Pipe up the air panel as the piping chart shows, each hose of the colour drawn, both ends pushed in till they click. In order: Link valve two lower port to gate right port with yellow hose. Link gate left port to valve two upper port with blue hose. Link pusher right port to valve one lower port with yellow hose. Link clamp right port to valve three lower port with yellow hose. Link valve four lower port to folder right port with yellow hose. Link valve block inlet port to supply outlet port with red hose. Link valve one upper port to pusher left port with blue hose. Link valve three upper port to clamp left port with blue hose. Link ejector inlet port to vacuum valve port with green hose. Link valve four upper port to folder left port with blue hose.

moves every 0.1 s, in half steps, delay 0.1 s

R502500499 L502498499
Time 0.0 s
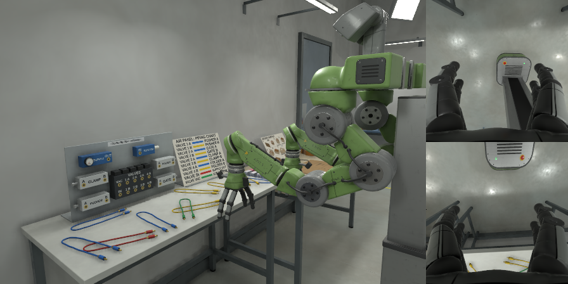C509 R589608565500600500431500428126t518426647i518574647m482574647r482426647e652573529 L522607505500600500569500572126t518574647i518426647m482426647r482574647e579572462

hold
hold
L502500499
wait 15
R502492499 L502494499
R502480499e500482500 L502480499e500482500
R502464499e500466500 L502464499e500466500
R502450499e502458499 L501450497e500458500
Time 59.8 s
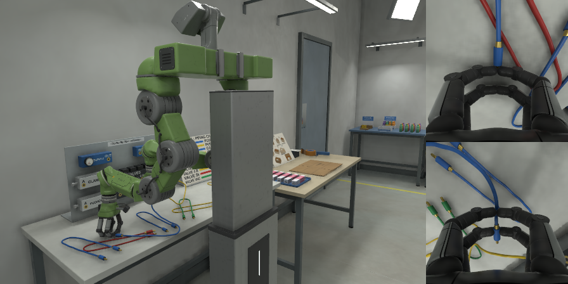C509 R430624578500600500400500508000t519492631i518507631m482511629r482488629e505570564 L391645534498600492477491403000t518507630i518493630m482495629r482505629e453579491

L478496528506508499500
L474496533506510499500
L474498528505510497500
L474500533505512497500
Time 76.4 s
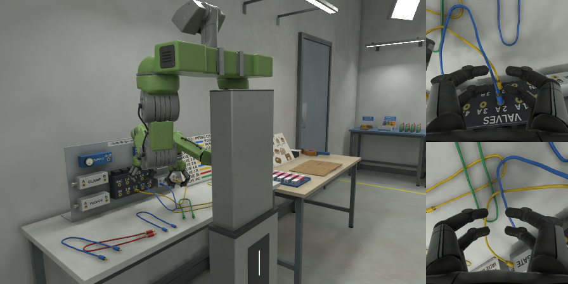C509 R456619615500600502401500514026t518479631i518521631m482521631r482479631e518570565 L412610602498600504411500454026t519521631i518479631m482479631r482521631e442564528

R547498437496564500500 L541528429497584499500
R534500455497544499500 L542528431497584499500
R517500476497524499500 L540528432496582500500
R505500491 L537528435494578501500
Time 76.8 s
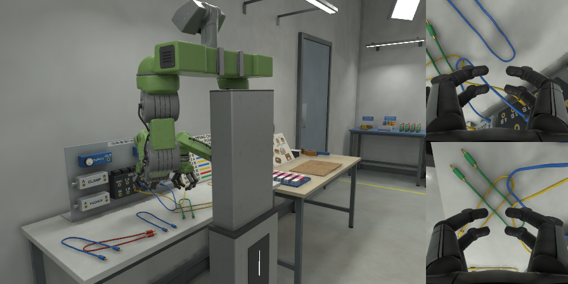C509 R465619604500600501414500551026t518479631i518521631m482521631r482479631e526568559 L420615590500600503400500505026t519521631i518479631m482479631r482521631e447570518

L531524445496566500500
L525518459497548499500
L515510475497526499500
hold
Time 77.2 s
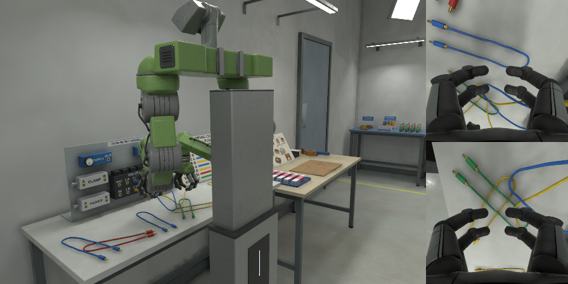C509 R465619603501600500416501554026t518479631i518521631m482521631r482479631e527567559 L427620578500600501414500551026t519521631i518479631m482479631r482521631e452576507

L501498497500502500500
L500498500
hold
hold
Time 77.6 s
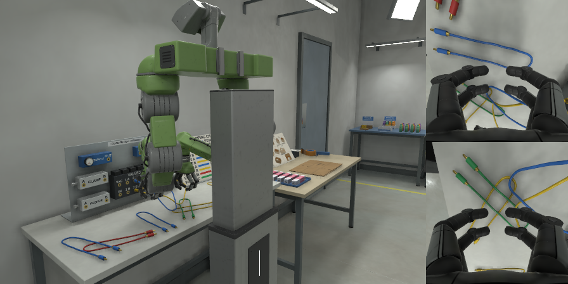C509 R465619603501600500416501554026t518479631i518521631m482521631r482479631e526567559 L427620577500600500416500555026t519521631i518479631m482479631r482521631e452576507

hold
hold
L502500499
hold
L502498499
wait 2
B500499497
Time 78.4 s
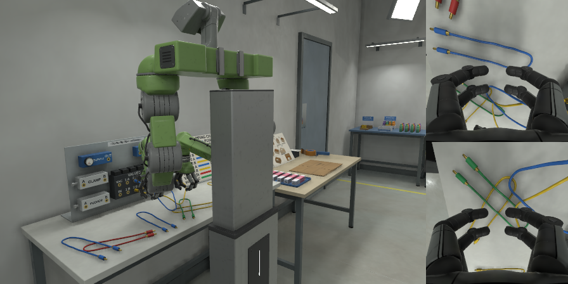C509 R465619603501600500416501554026t518479631i518521631m482521631r482479631e526567559 L427620577500600500416500555026t519521631i518479631m482479631r482521631e452576507

B500497488
B500493475
B500489461
R505500502 B501486449
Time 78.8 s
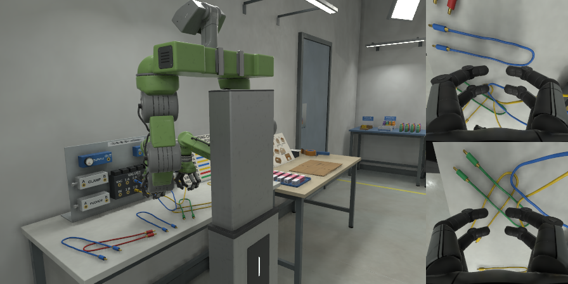C509 R470619606501600500419501558026t518479631i518521631m482521631r482479631e531567559 L432620582500600500419500559026t519521631i518479631m482479631r482521631e453576512

B501484439
B500481432
B499479426
B500479424
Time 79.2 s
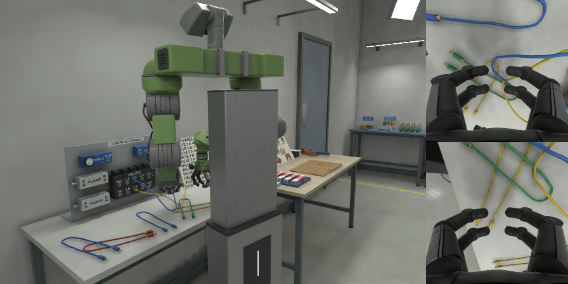C509 R490619616501600500429501570026t518479631i518521631m482521631r482479631e542567559 L448620598500600500429500571026t519521631i518479631m482479631r482521631e458576524

B500479423
B500480426
B500481430
B500483438
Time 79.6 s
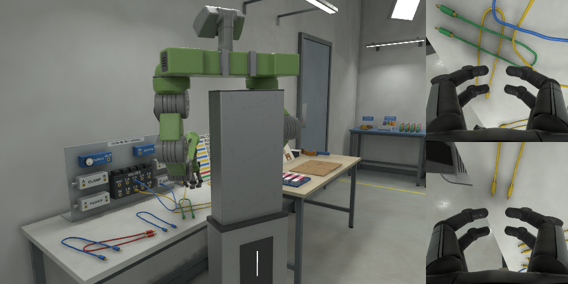C509 R524619623500600499448501586026t518479631i518521631m482521631r482479631e561567555 L479620617500600500449500586026t519521631i518479631m482479631r482521631e471576544

L498500496 B500486448
B500489459
B500492471
B500496485
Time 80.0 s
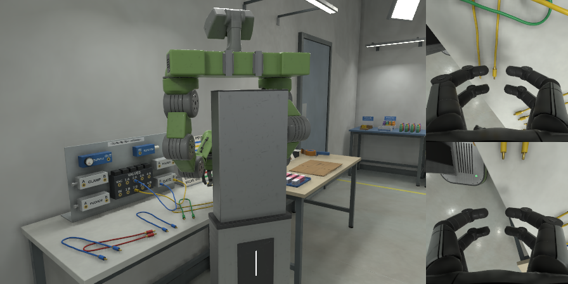C509 R544619624500600499461501592026t518479631i518521631m482521631r482479631e570567552 L499620624500600500462500593026t519521631i518479631m482479631r482521631e479576552

hold
hold
hold
hold
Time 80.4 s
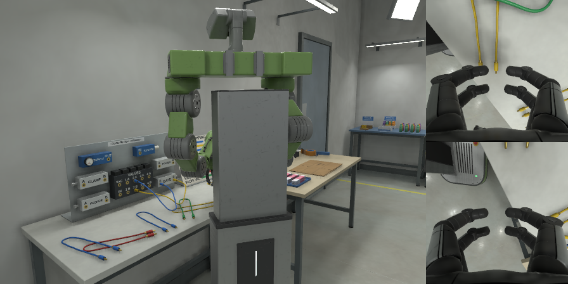C509 R546619624500600499463501593026t518479631i518521631m482521631r482479631e570567552 L500620624500600500464500593026t519521631i518479631m482479631r482521631e479576553

hold
L501502497
R496500497 L498520496
R491500495501498502500 L496540495500498500500
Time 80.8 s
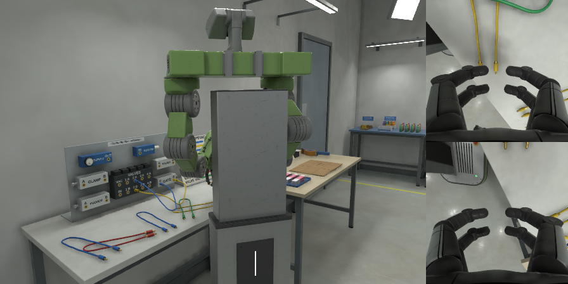C509 R546619624500600499463501593026t518479631i518521631m482521631r482479631e570567552 L500621625500600500464500593026t519521631i518479631m482479631r482521631e479577552

L493552495
R496498497 L493550495
L497530495
hold
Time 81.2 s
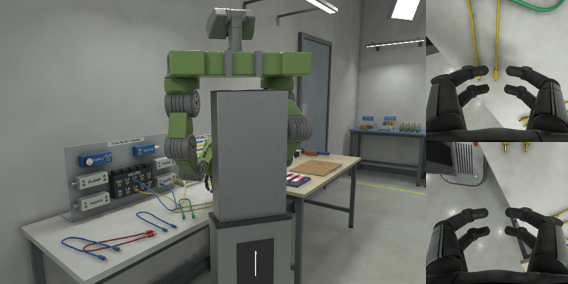C509 R545619624500600500462500592026t518479631i518521631m482521631r482479631e570567552 L499631624500600499463501593026t519521631i518479631m482479631r482521631e478580551

hold
hold
hold
hold
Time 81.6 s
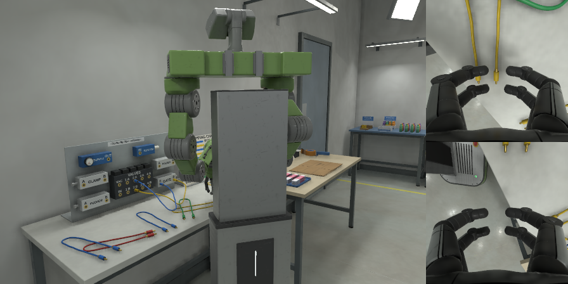C509 R545619623500600500462500592026t518479631i518521631m482521631r482479631e570567552 L499632624500600500463500593026t519521631i518479631m482479631r482521631e478580550

L500514500t500498500i500501500m500501500r500499500
L500530500t500494497i500509496m500508496r500492496
L501542497t500497500i500502500m500502500r500498500
L501546497t500496498i500507497m500507497r500493497
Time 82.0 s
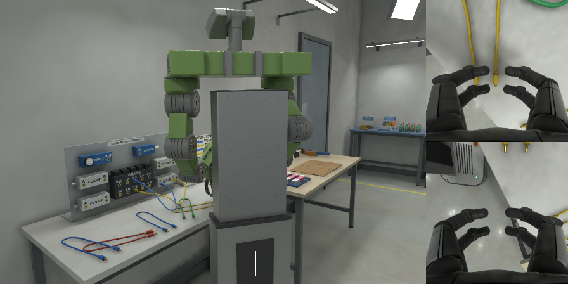C509 R545619624500600500462500592026t518479631i518521631m482521631r482479631e570567552 L499637624500600499463501593017t519517629i518484629m482483629r482517629e478582550

L501542497t500491495i500514493m500514493r500486493
L501534497503498501500t499500500i500502500m500502500r500498500
L499522498t500503502i500495503m500495503r500505503
L499510498t500503504i500497505m500496505r500504505
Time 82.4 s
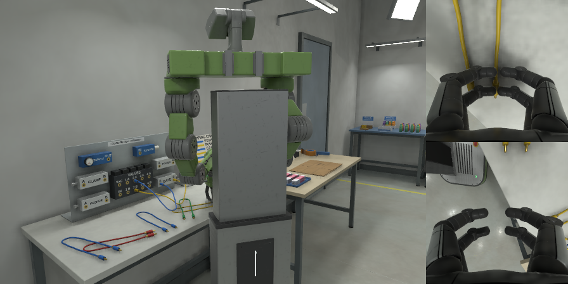C509 R545619623500600500462500592026t518479631i518521631m482521631r482479631e570567552 L500644624500600501462499593010t518515629i518488628m482491625r482512628e478583550

Lt500497502i500502503m500499506r500498503
Lt500494501i500504501m500499506r500496501
L499508498t500494500i500505500m500499506r500495500
Lt500495500i500505500m500499506r500495500
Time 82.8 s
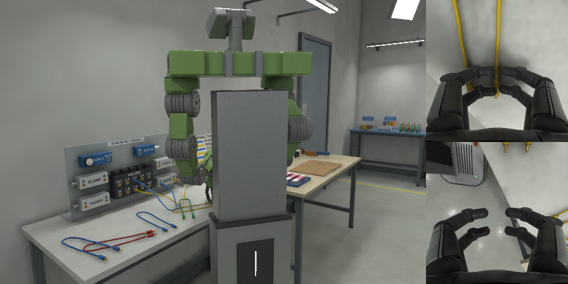C509 R545619623500600500462500592026t518479631i518521631m482521631r482479631e570567552 L500644624500600501462499593006t518512631i518489631m482493625r482511631e478583550

L498508496498500501500t500496500i500505500r500499500
Lt500496500i500505500m500499506r500500499
Lt500496500i500506500m500499506
Lt500495500m500499506
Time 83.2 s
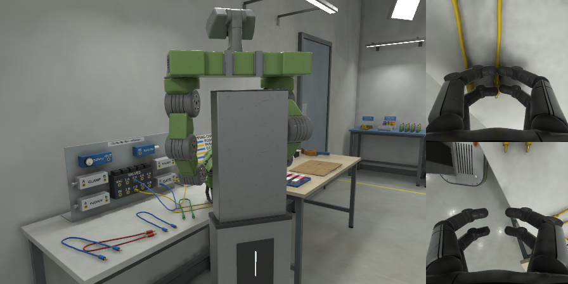C509 R545619623500600500462500592026t518479631i518521631m482521631r482479631e570567552 L500644624500600501462499593000t518507631i518493632m482496625r482512632e478583550

Lt500497499i500502499m500499506
Lt500499498m500499505
Lm500500505
L499512498r500499499
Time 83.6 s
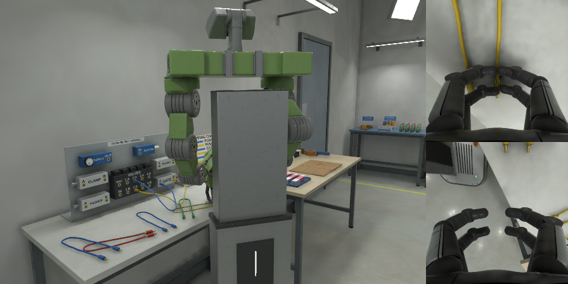C509 R545619623500600500462500592026t518479631i518521631m482521631r482479631e570567552 L500644624500600501462499593000t518507632i518493632m482498625r482513631e478583550

hold
L498510496t500499499m500499506
L498508496r500498499
R497500499 L498504496m500499506
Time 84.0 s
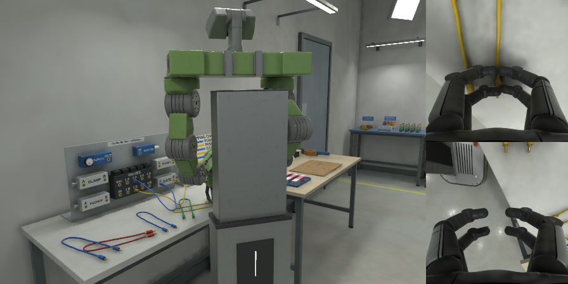C509 R545619623500600500462500592026t518479631i518521631m482521631r482479631e570567552 L500644624500600501462499593000t518508631i518493632m482501625r482514631e478583550

R485504496 L498490496r500498499
R467510492 L496474500498498501500t500495497i500507495m500499502r500493496
R439518485502500499500 L481462511498490501500t500495497i500508495m500501499r500492496
R415524477 L459456526500478500500t500495497i500509495m500503497r500492496
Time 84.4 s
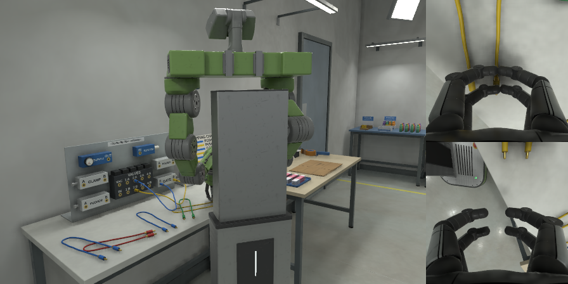C509 R540621622500600500462500592026t518479631i518521631m482521631r482479631e570567552 L499640625500600501461500592000t518507631i518494631m482499629r482512630e478583550

R402528472 L436464542500466500500t500495497i500509495m500505497r500493496
R397528472 L420476555500458500500t500494496i500510494r500493496
R396528473 L414480562500454500500i500510494m500506496r500492496
R401528475 L419482557501454502500t500493496i500511494m500507496r500491496
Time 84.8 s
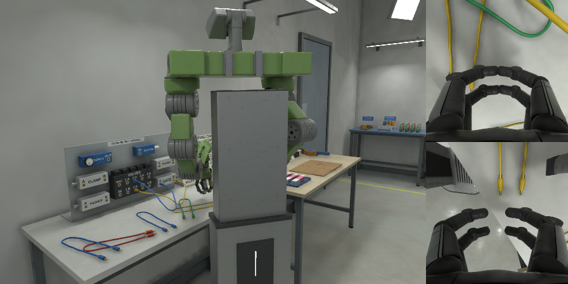C509 R520627617501600501462500592026t518479631i518521631m482521631r482479631e568568556 L485634634500600500438500579000t518506630i518495631m482499629r482510629e476580557

R418524478 L439484543501466502500t500497498i500506497m500502499r500497499
R438516483 L461490526501478502500t500499499i500503498m500499500r500499500
R468508489 L483494511r500500499
R490500494
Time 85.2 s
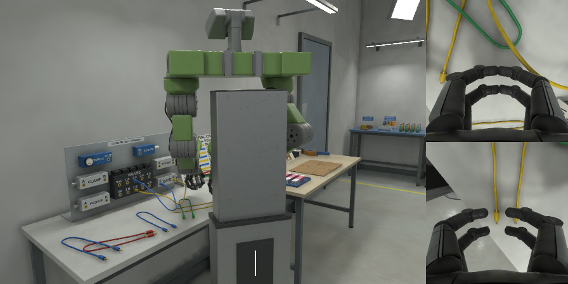C509 R504632613501600500462500592026t518479631i518521631m482521631r482479631e562569562 L473632643500600500422500563000t518507631i518495631m482498629r482511630e473576565

Li500503498m500501500r500499499
L503498496500500500500
Lt500499499
Li500502498m500502500
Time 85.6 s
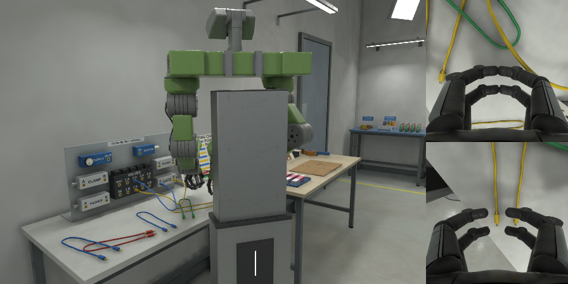C509 R503632612500600500462500592026t518479631i518521631m482521631r482479631e562569562 L473631643500600500422500563000t518507631i518495631m482497629r482511630e473576566

Lr500498499
hold
R502500499
hold
R502500499
hold
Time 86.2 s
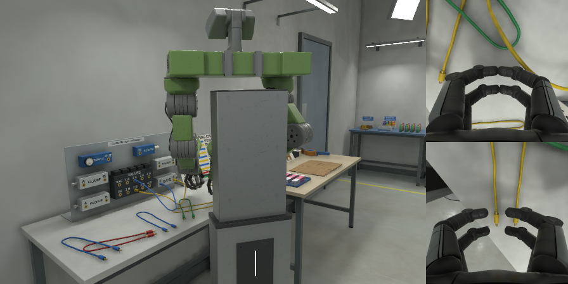C509 R503632613500600500462500592026t518479631i518521631m482521631r482479631e562569562 L473631643500600500422500563000t518507630i518494630m482498630r482511630e473576566

hold
R520496504 L516500488500508500500t500500499i500501499m500500499r500499499
R542492509 L536500474500520500500t500506500i500493500m500492500r500503500
R569486513e528502480 L559498456500532500500t500514502i500485501m500484501r500508501
R588482517e530504474 L575498444500540500500t500514501i500484500m500483501r500509501
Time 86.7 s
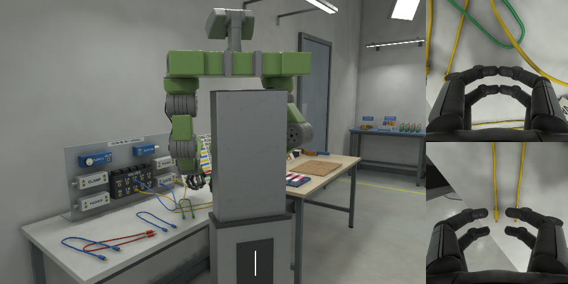C509 R508631614500600500462500592026t518479631i518521631m482521631r482479631e564569560 L476632641500600500427500568000t518509630i518494630m482496629r482512630e474577564

R599482521 L586500438500546500500i500488500m500487501
R603482524499498498500 L584502439500546500500t500503499i500495500r500504500
R601482524 L565500451499538498500
R593482522 L543500466499526498500
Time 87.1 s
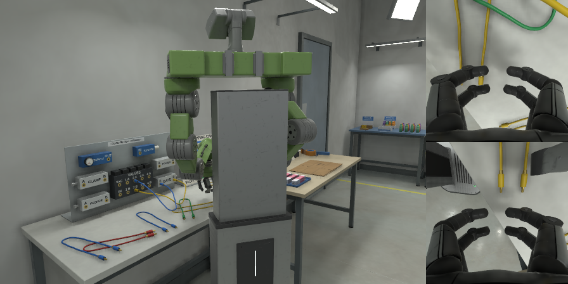C509 R528627619499600500461500592026t518479631i518521631m482521631r482479631e570569554 L493631628499600501452499588028t518522631i518478630m482480631r482520631e478579553

R573486518 L523500482497514499500
R553490512 Lt500499500i500501500
R528494507
hold
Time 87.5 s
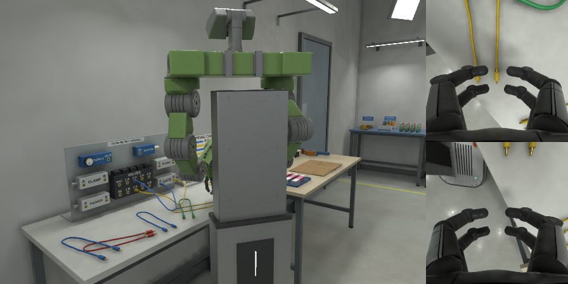C509 R544624623499600500461500592026t518479631i518521631m482521631r482479631e570569551 L499632624500600500463500593027t518522631i518479631m482479631r482521630e479580551

hold
hold
hold
L499512498502498499500t500497500i500503500m500503500r500497500
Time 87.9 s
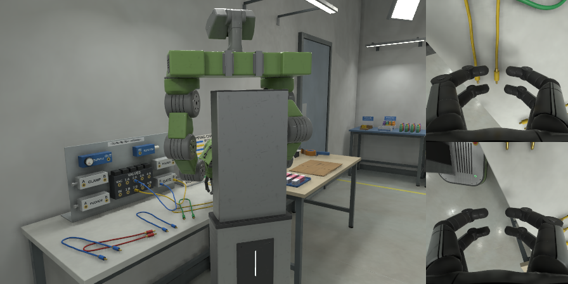C509 R545624623500600500461500592026t518479631i518521631m482521631r482479631e570569551 L499632624500600500463500593026t518521631i518479631m482479631r482521630e479580551

L500528500t500497499i500504498m500504498r500496498
L499542498500496500500t500491496i500514493m500515493r500486493
L499548498501496502500t500500499i500502499m500502499r500498499
L499544498t500494497i500511496m500511496r500490496
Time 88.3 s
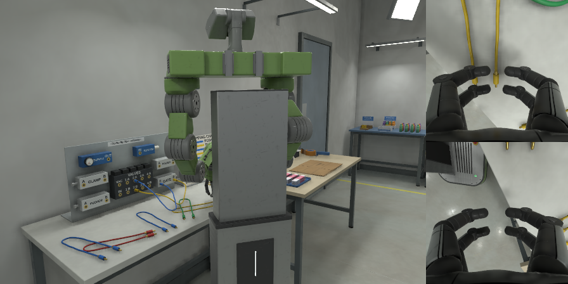C509 R545624623500600500461500592026t518479631i518521631m482521631r482479631e570569551 L499638624500600500461500592013t518515628i518487627m482487627r482513627e478582551

R501498497 L500532500t500503503i500494504m500494504r500505504
L501520497502500499500i500495503
L500512496t500501503i500498504m500498504r500502504
Lt500494501i500503502m500501505r500497502
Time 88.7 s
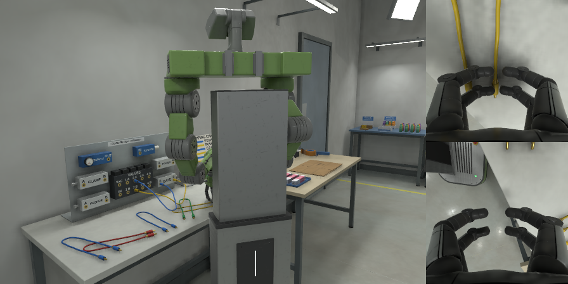C509 R545624623500600500461500592026t518479631i518521631m482521631r482479631e570568551 L500644625500600500461499592015t518516630i518486629m482488626r482514629e478583550

Lm500500505
Lt500494500i500505500m500500505r500495500
Lt500495500i500506500m500500505r500494500
Lr500499499
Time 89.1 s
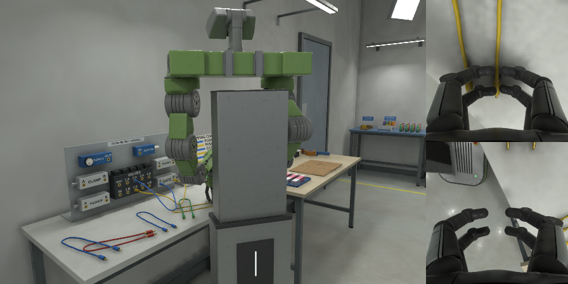C509 R545624623500600500461500592026t518479631i518521631m482521631r482479631e570568551 L500644625500600501461499592006t518511631i518489631m482493625r482512631e478583550

L498508496t500496500i500506500
Lt500496499i500506499m500499505
Lt500495499i500506499m500499505
Lt500499498i500502498m500499505
